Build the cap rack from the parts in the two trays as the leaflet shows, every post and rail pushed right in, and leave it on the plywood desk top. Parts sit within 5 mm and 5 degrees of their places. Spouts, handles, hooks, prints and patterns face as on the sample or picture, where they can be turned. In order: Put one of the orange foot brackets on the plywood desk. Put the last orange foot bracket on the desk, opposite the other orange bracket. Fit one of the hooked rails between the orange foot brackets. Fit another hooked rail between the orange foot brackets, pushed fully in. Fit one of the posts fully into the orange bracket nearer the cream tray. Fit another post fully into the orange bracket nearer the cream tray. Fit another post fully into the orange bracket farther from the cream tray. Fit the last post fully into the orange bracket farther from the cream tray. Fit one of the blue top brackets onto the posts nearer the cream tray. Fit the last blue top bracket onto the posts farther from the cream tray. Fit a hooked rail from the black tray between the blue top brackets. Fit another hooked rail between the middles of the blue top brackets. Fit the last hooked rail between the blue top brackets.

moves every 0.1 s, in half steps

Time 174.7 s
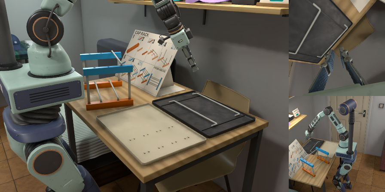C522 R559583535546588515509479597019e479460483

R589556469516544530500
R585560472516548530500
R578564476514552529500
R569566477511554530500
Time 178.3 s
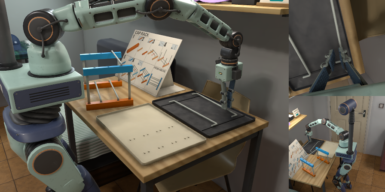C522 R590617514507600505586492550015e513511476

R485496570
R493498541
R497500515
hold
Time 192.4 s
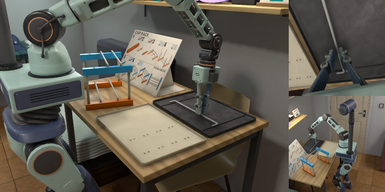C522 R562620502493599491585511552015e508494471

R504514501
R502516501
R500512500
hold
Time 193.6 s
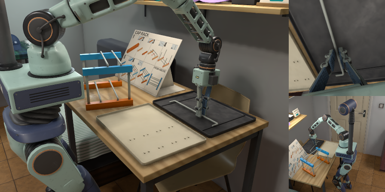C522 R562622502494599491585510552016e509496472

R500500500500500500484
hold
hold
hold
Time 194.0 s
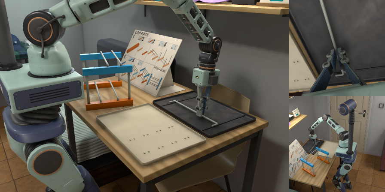C522 R562622502494599491585510552006e509496472

hold
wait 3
R500486500
R500472500
R499454502
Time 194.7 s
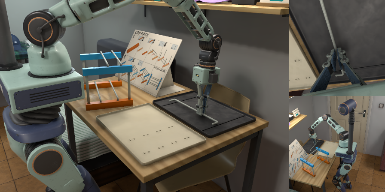C522 R562619502494599491585510552006e508494471

R497444505499500497500
R490432515501502488500
R478426524505504479500
R465418537508504471500
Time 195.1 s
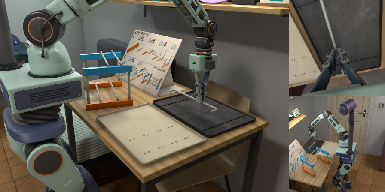C522 R560606505502600492586502551006e501481471

R452414545510506465500
R437416549510508465500
R426420551510506465500
R417428549510506468500
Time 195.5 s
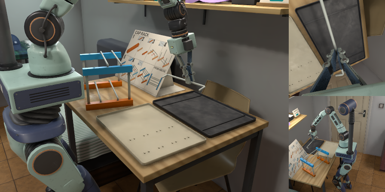C522 R547587515529596499585475546006e477457477

R413438549509506472500
R414446550509506477500
R415450556509504477500
R417454564509504477500
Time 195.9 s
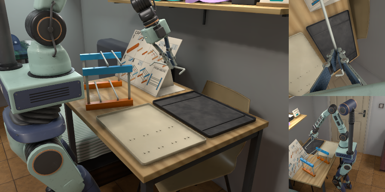C522 R528575525547588504579455541006e452446484

R417458574509504477500
R420462581508504479500
R420466581508504481500
R416470576508504481500
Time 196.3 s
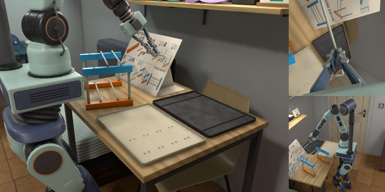C522 R510566542561579508572441536006e440444486

R409474568508502481500
R400478560510502482500
R395480549510502482500
R386484538509502480500
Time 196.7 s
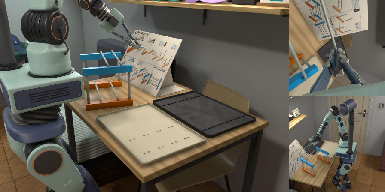C522 R489561554572569512563429531006e433444491

R382488526509502480500
R383492514510502478500
R387496502512502476500
R391504485514502473500
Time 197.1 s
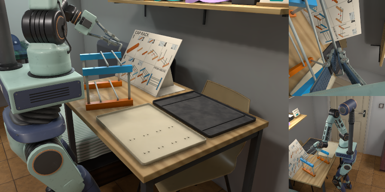C522 R464559558583554516550417524006e425448501

R397516473514504469500
R408532458517504461500
R419544451520502458500e389602611
R441544455519500462500
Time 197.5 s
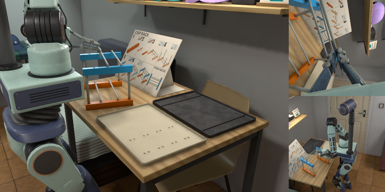C522 R444564549594527521525404511006e407463521

R461538461516500470500
R483524479510500482500
R495510494
hold
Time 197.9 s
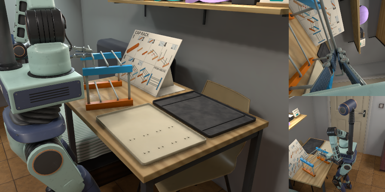C522 R439569544597511523510401503006e394477530

hold
hold
hold
R501510498
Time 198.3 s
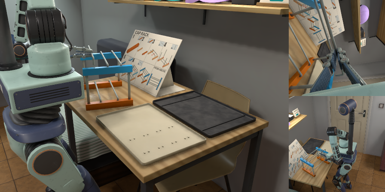C522 R439570544597511523511401503006e395476530

R501518498501500498500
R500520500
R499516502
R500514500
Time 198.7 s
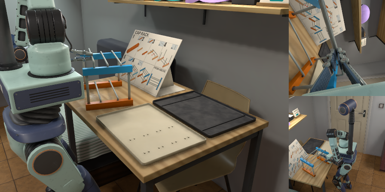C522 R439573544597510523510401503006e393480532

R500512500
R500508500499500502500
R500504500
hold
hold
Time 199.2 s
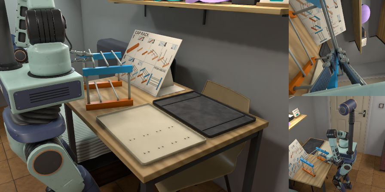C522 R439574544597510523510401503006e393482533

R500512500
R500522500499500504500
R500528500498500506500
R500524500
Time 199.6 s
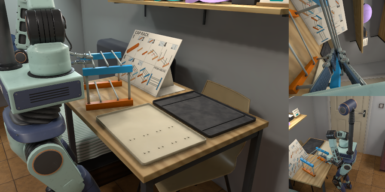C522 R439578544597511523511401503006e392484534

R499518502498500506500
hold
hold
R497508501499500502500
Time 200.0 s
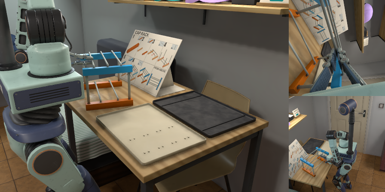C522 R439578544597512523511401503006e392484534

R499504502500500500500
R499502502
hold
hold
R500502500500500500514
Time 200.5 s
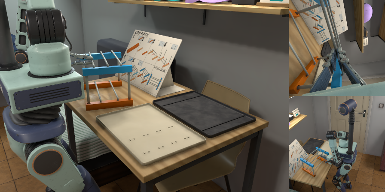C522 R439578544597511522511401503006e392484534

hold
hold
hold
R496500499
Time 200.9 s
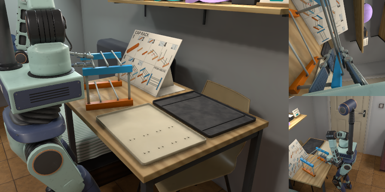C522 R439578544597511522511401503020e392485534

R485496497
R473490493
R460474491
R452456489
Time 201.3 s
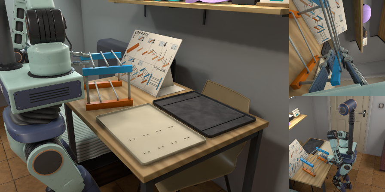C522 R433575543597511523511401503020e390483532

R458440490
R469430493e494440445
R479430495e497442444
R485440494
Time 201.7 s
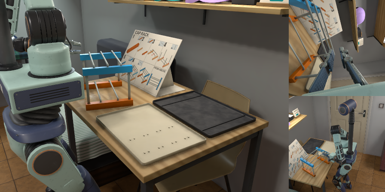C522 R426561541597511523511401503020e389470521

R494466498
R499490502
hold
hold
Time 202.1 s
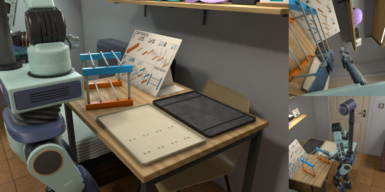C522 R425557541597511523511401503020e390467519

R500500500
hold
hold
hold
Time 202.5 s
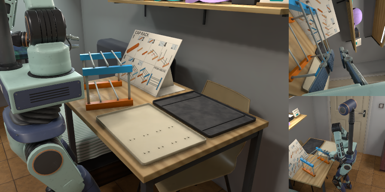C522 R425557541597511523511401503020e390467519

hold
hold
hold
hold
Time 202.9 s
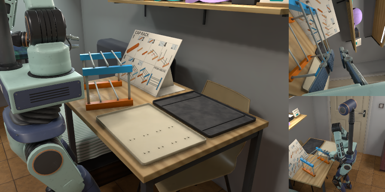C522 R425557541597511523510401503020e390467519

done
